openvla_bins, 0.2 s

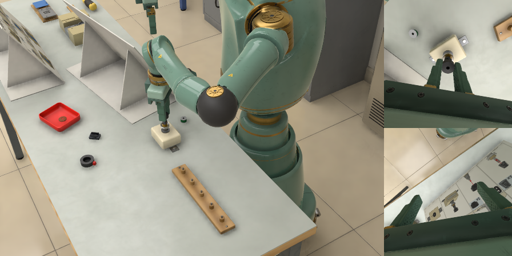R -137 -358 1728, 3 76 65, 16 64 -75, 110. L -81 -41 1490, 3 76 65, -27 63 -73, 22. Base. Camera 1032, -3 -76 -65

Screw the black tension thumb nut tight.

128 128 128 128 128 128 255 128 128 128 131 191 184 1 128 128 128
